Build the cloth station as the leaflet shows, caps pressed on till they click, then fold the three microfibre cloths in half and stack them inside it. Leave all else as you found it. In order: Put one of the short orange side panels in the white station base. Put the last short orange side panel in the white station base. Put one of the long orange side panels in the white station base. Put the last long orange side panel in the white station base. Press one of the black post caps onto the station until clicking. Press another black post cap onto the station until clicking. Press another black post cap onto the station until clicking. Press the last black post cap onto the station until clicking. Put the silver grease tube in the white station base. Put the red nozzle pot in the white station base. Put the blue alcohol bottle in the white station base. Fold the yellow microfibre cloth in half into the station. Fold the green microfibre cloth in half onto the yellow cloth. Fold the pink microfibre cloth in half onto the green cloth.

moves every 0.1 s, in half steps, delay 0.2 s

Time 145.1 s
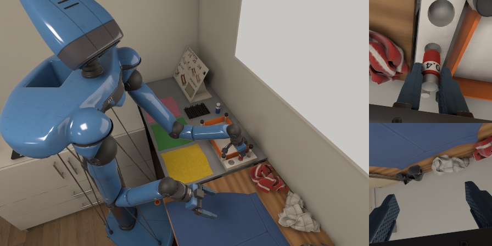C544 R522738364582557493508500600094e407746380 L572767454532594512466500594026e479730470

L500510500
hold
hold
hold
L500500500
L500504502
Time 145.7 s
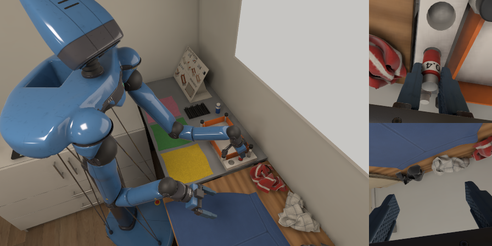C544 R522738364582557493508500600094e407746380 L572769454532594512466500594026e478730470

L500506502
L498508500
L498508500
L500508500
L500504500
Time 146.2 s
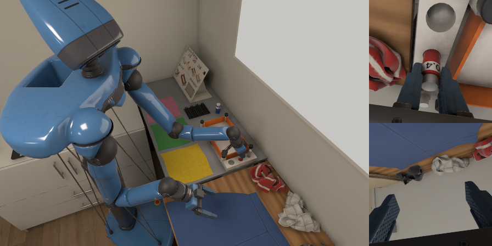C544 R522738364582557493508500600094e407746380 L572771454532594512466500594026e478730470

hold
hold
L500508500
L500516500
L498518500
L498516500
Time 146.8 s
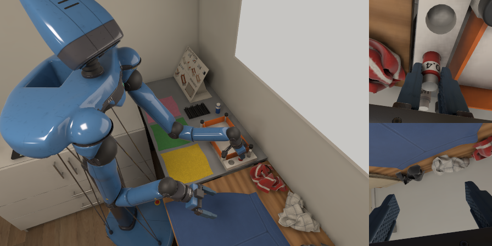C544 R522738364582557493508500600094e407746380 L572773454532594512466500594026e478730470

L500510500
hold
hold
hold
L500504500500500500510
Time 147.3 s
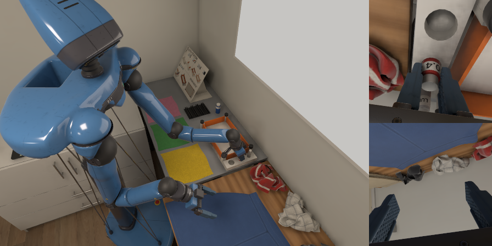C544 R522738364582557493508500600094e407746380 L572776454532594512466500594026e477731470

L500504500500500500507
hold
hold
hold
hold
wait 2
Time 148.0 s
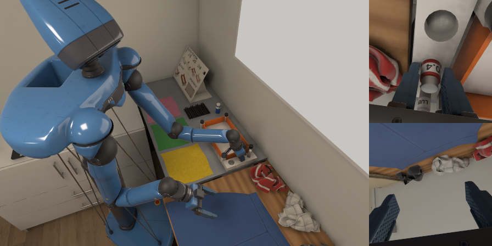C544 R522738364582557493508500600094e407746380 L572776454532594512466500594033e477731470

hold
hold
L500478500
L500456502
L500434504
L497426512
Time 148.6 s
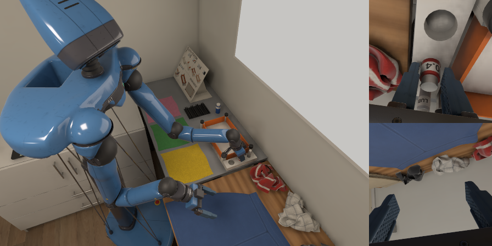C544 R522738364582557493508500600094e407746380 L572775454532594512466500594033e477731470

L493444539
L490472567500496500500
L485492585
L482498593500496500517
L484498595502496500500
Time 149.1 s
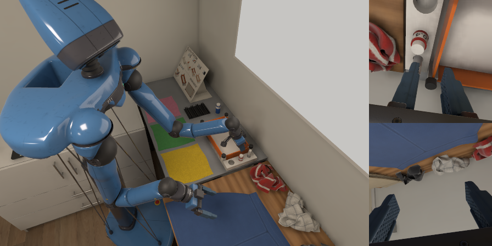C544 R522738364582557493508500600094e407746380 L571760462533594512465500594033e478731473

L484498593502496500500
L483498591500496500500
L482500593500494502500
L484498593
L484498593502496500500
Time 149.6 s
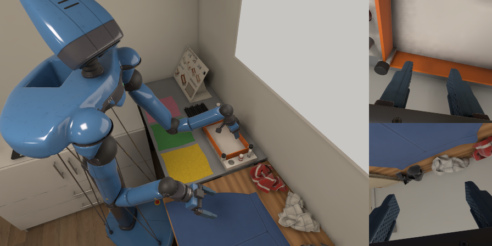C544 R522738364582557493508500600094e407746380 L566759488532594513462500592050e473735484

L482498593500496500500
L482498593500496500500
L484498593502494500500
L484498593
L484498593500496498500
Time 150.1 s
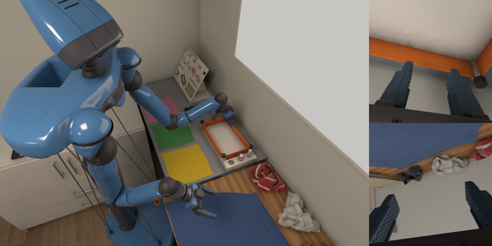C544 R522738364582557493508500600094e407746380 L561759514531594514458500591050e471736493

L484498593500496500500
L482498593500496500500
L482498593500494500500
L482498593502494500500
L484498593502496500500
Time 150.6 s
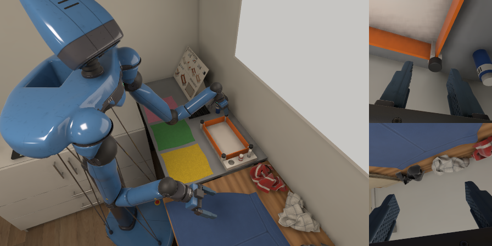C544 R522738364582557493508500600094e407746380 L556759540531594515455500589050e470735503

L483500591500496500500
L486502583500496500500
L489516553
L495528522
L500522504
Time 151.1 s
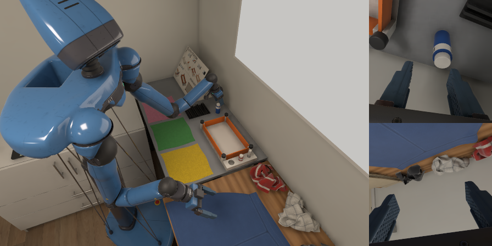C544 R522738364582557493508500600094e407746380 L552759565530594516451500587050e471731514

hold
hold
hold
L500518500
L500536500
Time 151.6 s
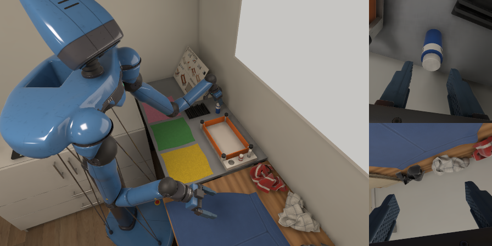C544 R522738364582557493508500600094e407746380 L551763568530594517451500587050e471731515

L498544498
L500538498
L500522500
hold
L498500500
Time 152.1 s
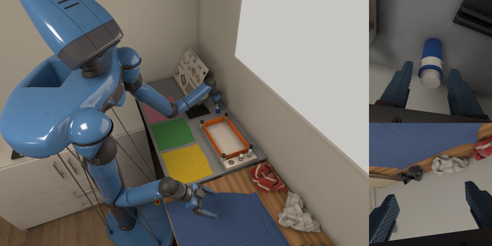C544 R522738364582557493508500600094e407746380 L551772568529594517451500587050e469732514

hold
L500500500500500500494
hold
hold
hold
L500498500500500500494
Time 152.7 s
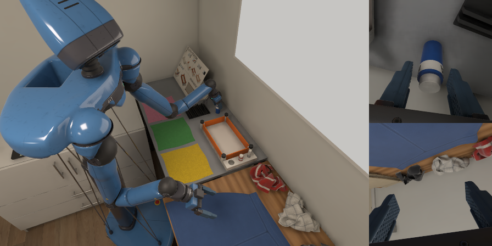C544 R522738364582557493508500600094e407746380 L551773568530594517451500587045e469732513

hold
L500500500500500500494
hold
L500500500500500500494
hold
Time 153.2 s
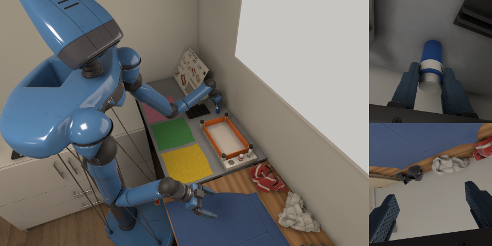C544 R522738364582557493508500600094e407746380 L551772568530594517451500587034e469732514

hold
hold
L498482500
L498460500
L500438500
L500422498
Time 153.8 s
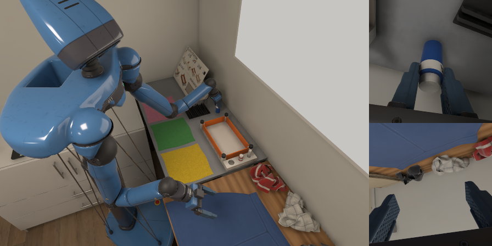C544 R522738364582557493508500600094e407746380 L551770568530594517451500587033e469732514

L499422490
L499436478500502500500
L502462452500506500500
L505484428500510500500
L504496418500510500500
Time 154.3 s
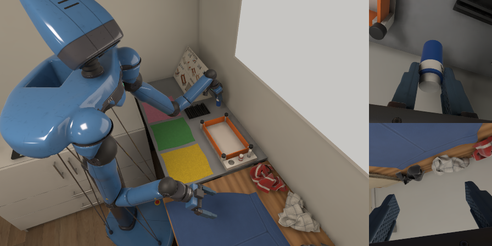C544 R522738364582557493508500600094e407746380 L551751564530594517452500587033e472730515

L505500416500510500500
L505500416500510500500
L505500416500512500500
L503500414498512500500
L503500414498510500500
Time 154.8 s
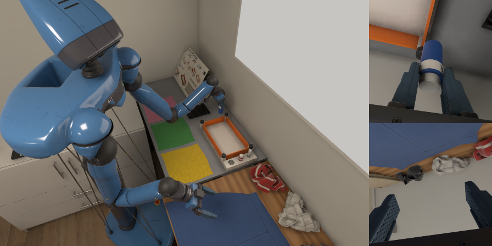C544 R522738364582557493508500600094e407746380 L553751541532594514460499592033e470734505

L505500416500510500500
L505498416500512500500
L503498414500512500500
L505500414498512500500
L505500416498510500500
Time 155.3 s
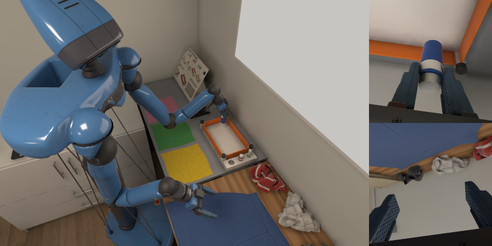C544 R522738364582557493508500600094e407746380 L554751515533594511472499596033e467737494

L505500416500510502500
L505500414500512500500
L503498414500512500500
L503498416498510500500
L505498416498510500500
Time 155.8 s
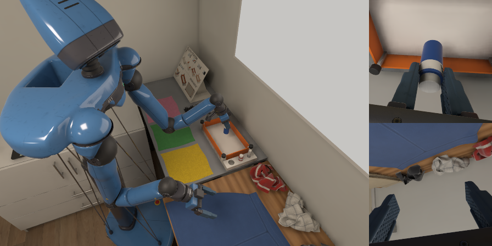C544 R522738364582557493508500600094e407746380 L555751493534594507481499598033e467738488

L505500416500512500500
L505500416500512500500
L503498414500510500500
L503498414498512500500
L505500416498512500500
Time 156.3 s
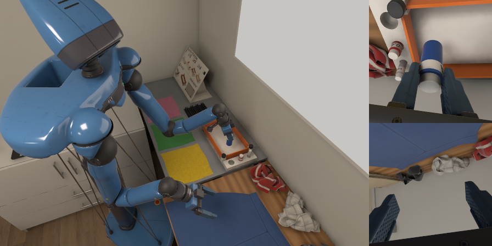C544 R522738364582557493508500600094e407746380 L556751470534594504491499600033e468737480

L504504422500510500500
L501524442500508500500
L501546464
L500550486
L498540498
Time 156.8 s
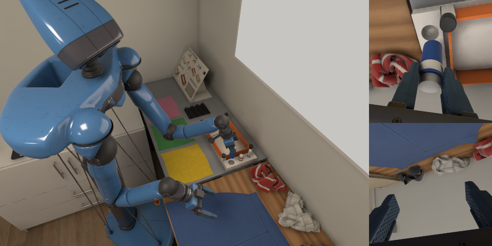C544 R522738364582557493508500600094e407746380 L558756449534594501500499600033e469736472

L498522500
L500506500
L500500500
hold
hold
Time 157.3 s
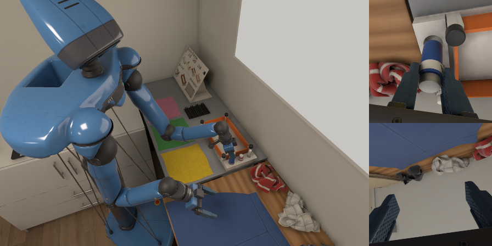C544 R522738364582557493508500600094e407746380 L558762448534594500500500600033e467737472

L500502502
L498506502
L498508500
L500508498
L500504500
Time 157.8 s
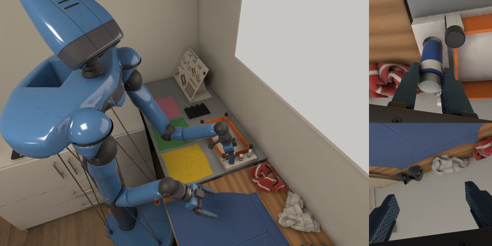C544 R522738364582557493508500600094e407746380 L557763449534594500500500600033e467737472

hold
hold
L500500500
L500504500
L500506500
L500506500
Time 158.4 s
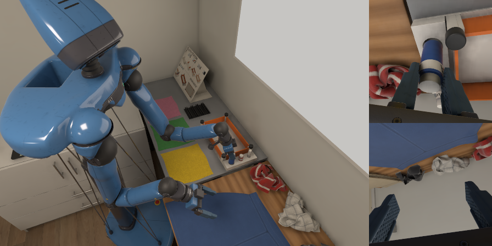C544 R522738364582557493508500600094e407746380 L557764449534594500500500600033e466737472

L500508500
L500508500
hold
hold
hold
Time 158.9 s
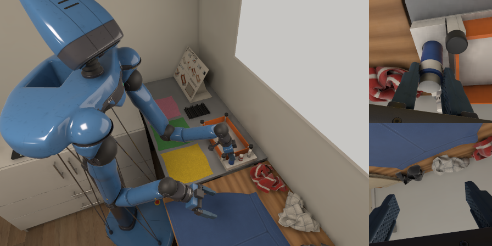C544 R522738364582557493508500600094e407746380 L558766449534594500500500600033e466738473

L498508500
L498516500
L500518500
L500516500
L500510500
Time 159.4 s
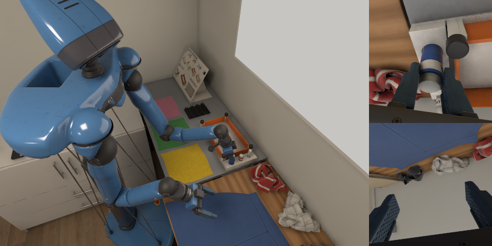C544 R522738364582557493508500600094e407746380 L557769449534594500500500600033e465738473

hold
hold
L500502500500500500511
hold
hold
L500502500
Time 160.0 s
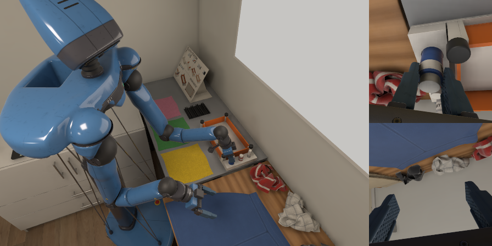C544 R522738364582557493508500600094e407746380 L558770449535594500500500600033e465738473

hold
hold
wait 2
R500494500 L500494500
R500482500e498482500 L500482500e500482500
R500466500e496464501 L500466500e500464500
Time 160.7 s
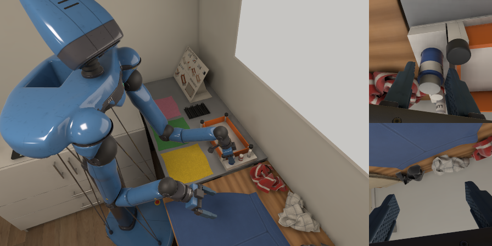C544 R522738364582557493508500600094e407746380 L557771449534594500500500600044e464738473

R498456500e498456500 L500456500e500456500
R498458500e498458500 L498458500e500458500
R500466500e498464500 L500466500e500464500
R500482500e496478500 L500482500e500480500
hold
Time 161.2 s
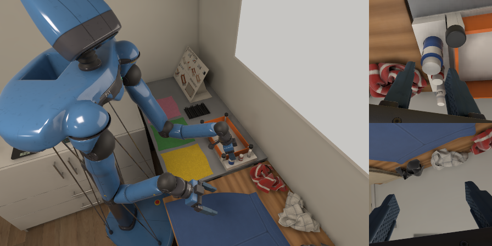C544 R522729364582557493508500600094e407737380 L558762448535594500500500600044e465730473

hold
hold
hold
hold
B500500505
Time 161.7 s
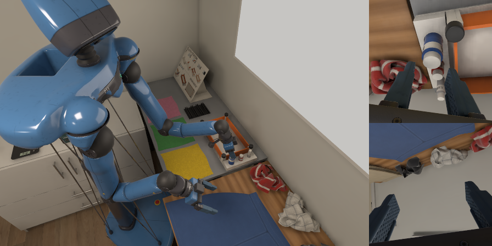C544 R522727364582557493508500600094e407735380 L558760448534594500500500600044e464727473

B498500517
B496499531
B494499544
B493498555
B492498563
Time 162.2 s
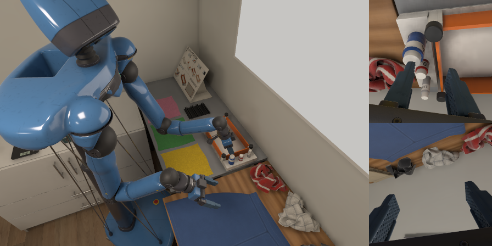C544 R525727372582557499501500600094e409735381 L555760459534594503493500600044e462727476

B491497569
B491497571
B491497570
B492498565
B493498557
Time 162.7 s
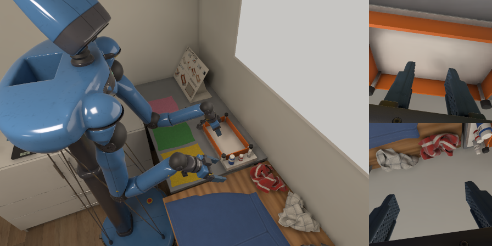C544 R532727403580557520476500597094e417735382 L539760495533594511468500595044e445727488

B494499546
B496499534
B498499520
hold
hold
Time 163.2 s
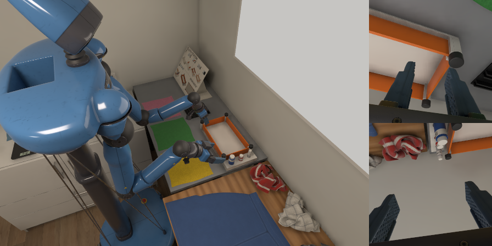C544 R532726427575557534459500591094e424735385 L522760518530594517451500587044e429727494

hold
hold
hold
R494506503496494501460 L493500493500508502500
R489514505492488503460 L488504486502516502500
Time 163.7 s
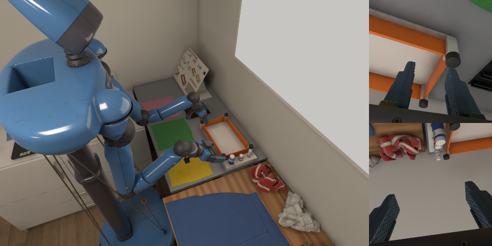C544 R532727427575557534459500591094e424735385 L522760518530594517451500587044e429727494

R483522504487482506460 L483506478503524504500
R479528505483476508500 L477506471503530506500
R477530507481474508460 L473508470501532508500
R475532507481474508465 L473508470501532508500
R475532507481472508500 L473510470503534508500
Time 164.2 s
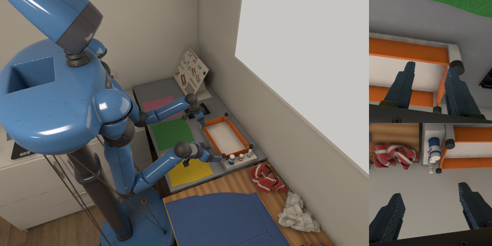C544 R528732428566565538444508583070e424735386 L518761512529595513470496595044e426728493

R477532507481472510500 L476510469503534506500
R477530507483474510500 L476508469503532506500
R477530505483474508500 L473508470503532508500
R475532505481474508500 L473508470501534508500
R475532505481474508500 L475508471501534506500
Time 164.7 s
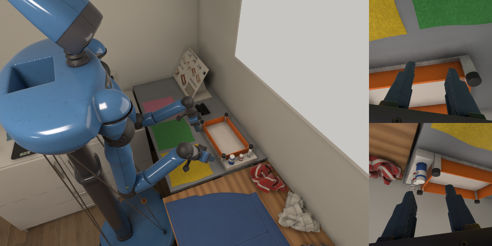C544 R521742430549578540423517561042e425735386 L510764503524597506506492600044e420731491

R477530505481474508500 L473508470503532506500
R477530505481474510500 L473508470503532508500
R475530505481474510500 L473508470503534508500
R475530503481474508500 L475508471503534508500
R477530503481474508500 L475508473501532506500
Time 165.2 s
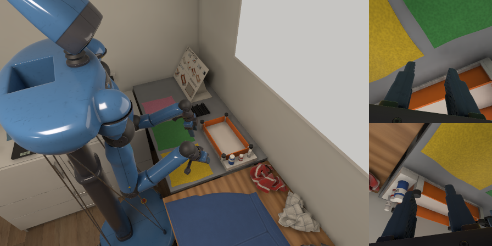C544 R515750431534587536410519539042e428735387 L503766496519598502534492594044e416732489

R477530503483474508500 L473508472501532506500
R475530503483474508500 L471510472503534508500
R475528503481472510500 L473508470503534508500
R477528503481472510500 L473508470503532506500
R478530501481474508500 L473508472503532506500
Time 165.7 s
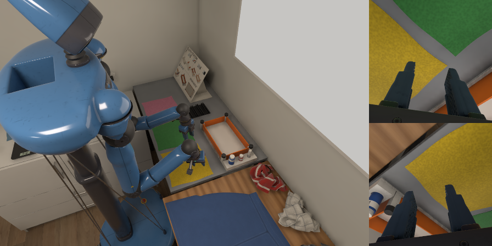C544 R508759432519595527402517511042e430735387 L496768488512599499563493577044e412733488

R478530501481474508500 L473508472503534508500
R477528503481474508500 L475508473501534508500
R478528501483474508500 L473508470501532508500
R478530501483474508500 L473510472503532508500
R480534501483476508500 L477516475503530506500
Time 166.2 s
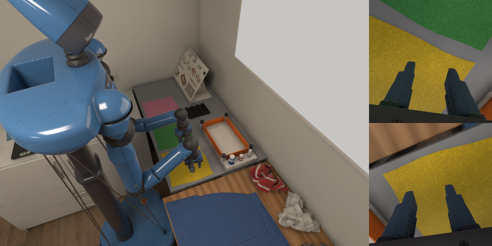C544 R502767433507599512402508483042e433736388 L489771480505600498585497553044e409734486

R484540500485480506500 L480524479501526504500
R490544501492490503500 L487534488500514504500
R496542500 L495540495500504502500
R500524500500500500500 L498526498
R500506500 L500508500
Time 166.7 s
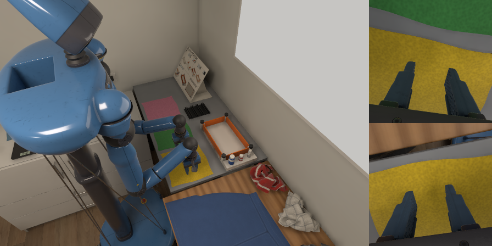C544 R498779433500600500406500466042e434736388 L484779475500600500594501534044e406734485

hold
hold
R500510500 L500510500
R498520500 L500520500
R498524500 L498522500
R500524500 L498522500
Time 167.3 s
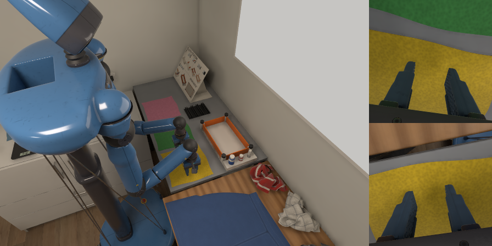C544 R498781433500600500406500466042e433736388 L484781475500600500594500534044e406734485

R500524500 L498524500
R498520500 L500522500
R498512500 L500512500
L500508500500500500497
hold
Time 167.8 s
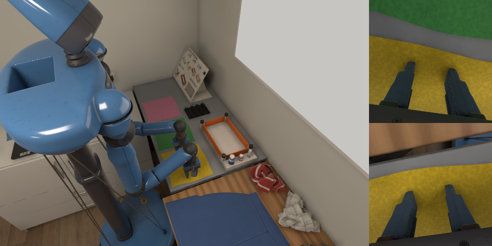C544 R498787433500600500406500466042e433735387 L484787475500600500594500534044e405734485

hold
L500506500500500500508
hold
hold
hold
hold
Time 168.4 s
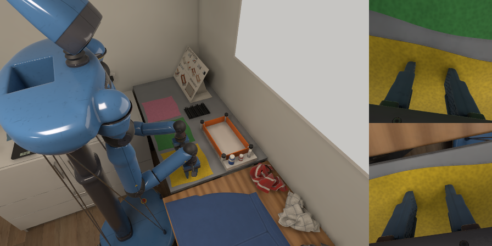C544 R498787433500600500406500466042e433736387 L484787475500600500594500534042e405734485

hold
hold
R500506500500500500495 L500506500498500500495
R500504500500500500490 L500506500498500500490
R500504500500500500490 L500506500500500500490
R500504500500500500490 L500506500500500500490
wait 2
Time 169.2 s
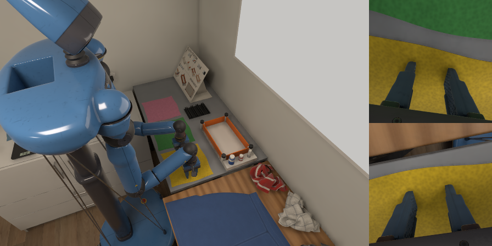C544 R498787433500600500406500466042e433736387 L484787475500600500594500534042e405734485

hold
R502504500502500500497 L502506500500500500497
hold
R502504500500500500500
hold
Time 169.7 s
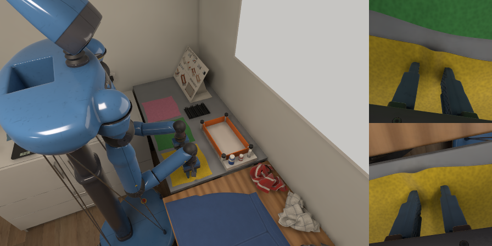C544 R497787433500600500406500466030e432736387 L484787475500600500594500534033e405734485

hold
hold
R502504500500500500495 L500504500498500500495
hold
hold
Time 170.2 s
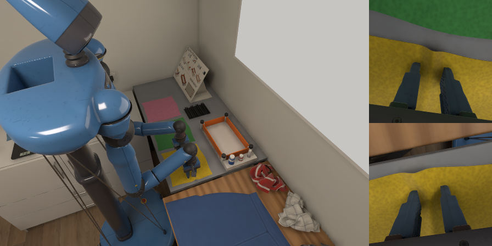C544 R497787433500600500406500466030e432736387 L484787475500600500594500534031e405734485

hold
R502504500500500500496 L502506500500500500495
hold
R502504500500500500495 L502506500500500500496
hold
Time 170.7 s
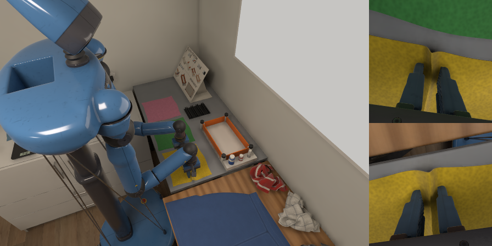C544 R498787433500600500406500466022e433736387 L484787474500600500594500534022e405734485

R502504500500500500496 L502506500500500500495
hold
R502504500500500500493 L500506500500500500493
R502504500500500500493 L500506500500500500493
R502504500500500500495 L502506500498500500495
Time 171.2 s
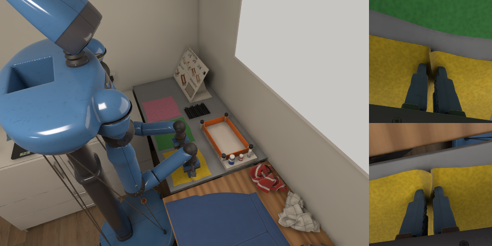C544 R498787433500600500406500466014e433736387 L484787474500600500594500534014e405734485

hold
hold
hold
hold
hold
